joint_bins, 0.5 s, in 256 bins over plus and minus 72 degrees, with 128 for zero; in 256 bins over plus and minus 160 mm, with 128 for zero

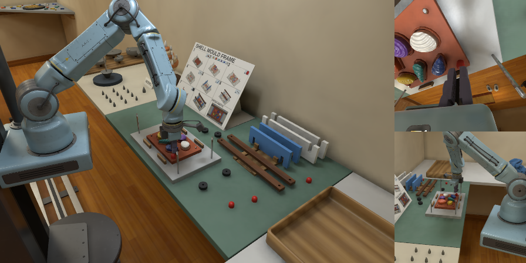R joints -12 52 -54 117 47 55 85, 464 -198 73, 0 1 -100, -1 -100 -1, 8. Torso joints 509. Base. Camera 265 -961 657, 29 78 -55, 94 -35 0

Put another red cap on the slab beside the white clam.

150 139 131 95 129 139 134 50 128 128 128 128
